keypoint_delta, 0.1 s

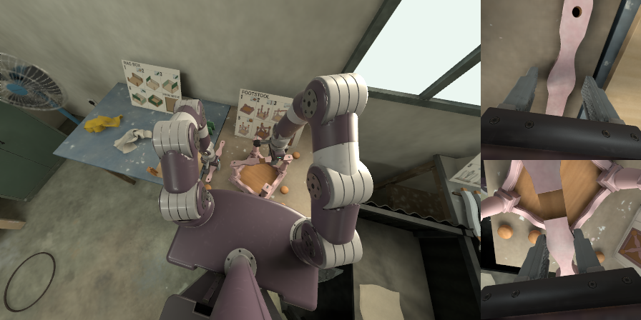R 156 693 356, 0 100 0, -12 0 99, 37. L -167 897 407, 0 100 0, -96 0 26, 64. Base. Camera 1675, 0 89 45, 100 0 0

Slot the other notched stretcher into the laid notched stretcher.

R500500500496500536505500463 L500502499499500501499500501 B500500500
